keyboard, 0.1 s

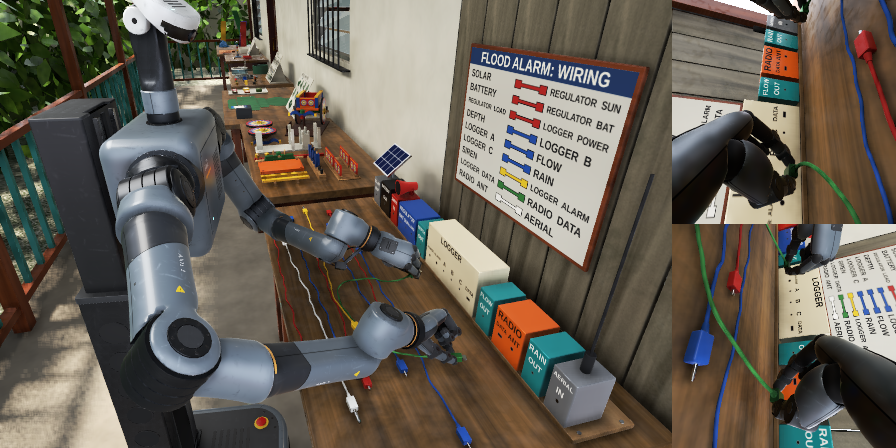R 224 621 649, 66 74 -10, 34 -18 92, 1, tips 14 34 123, 24 58 125, 6 45 64, -14 43 56. L 189 607 923, 53 74 42, -75 18 63, 1, tips 14 -34 123, 25 -59 125, 6 -45 64, -14 -43 56. Base. Camera 1499, 0 45 89, 100 1 0

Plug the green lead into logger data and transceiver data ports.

R> d12 r6 w8 q4 x1 L> d14 r3 s17 e4 x1
